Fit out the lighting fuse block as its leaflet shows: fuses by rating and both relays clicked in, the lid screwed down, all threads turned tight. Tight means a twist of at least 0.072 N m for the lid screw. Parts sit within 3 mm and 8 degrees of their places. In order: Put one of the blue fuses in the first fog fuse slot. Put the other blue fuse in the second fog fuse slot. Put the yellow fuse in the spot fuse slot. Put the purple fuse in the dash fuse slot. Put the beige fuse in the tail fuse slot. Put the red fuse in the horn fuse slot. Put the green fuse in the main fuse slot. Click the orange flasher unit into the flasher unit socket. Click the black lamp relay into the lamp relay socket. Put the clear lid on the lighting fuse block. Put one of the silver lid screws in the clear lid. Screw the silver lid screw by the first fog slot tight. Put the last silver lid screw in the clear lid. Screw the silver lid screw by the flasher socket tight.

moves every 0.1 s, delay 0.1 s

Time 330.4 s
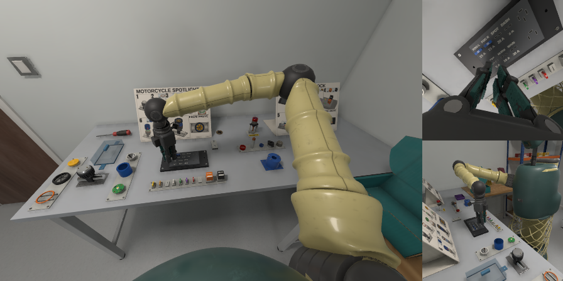C539 R448614362500600500573500432014e567537374 E480539

R479501468499463500500
R479500469500463500500
R481501470500464500500
R483503473499468500500
R487507479499475500500e481511504
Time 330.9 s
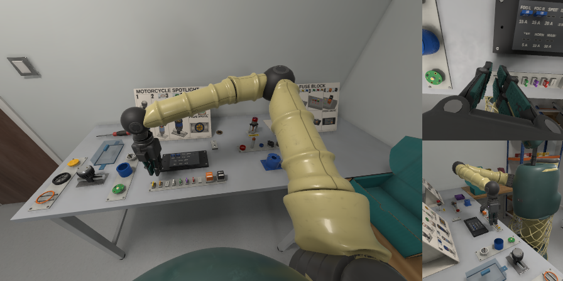C539 R437615345500600500600500496014e553539376 E480539

R493511489500486501500
R498513497
R500509499
hold
hold
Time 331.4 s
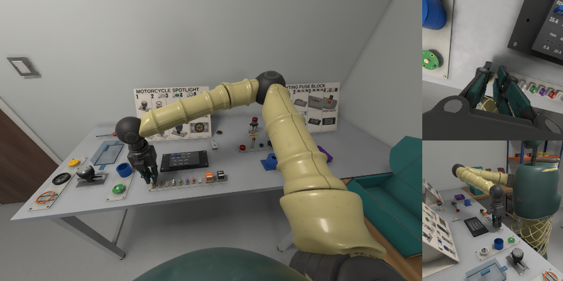C539 R434620340500600500599500514014e547543378 E480539

hold
hold
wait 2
R500505501
R500510501
R500511501
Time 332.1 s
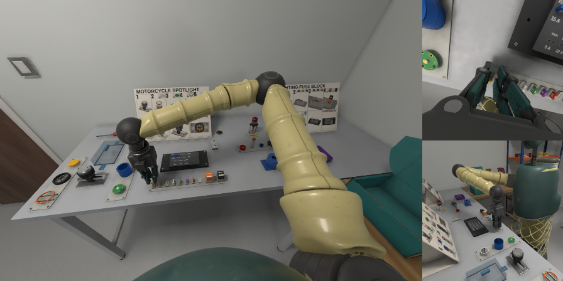C539 R434621341500600500599500513014e547543378 E480539

R500510501
hold
hold
R500500499500500499486
hold
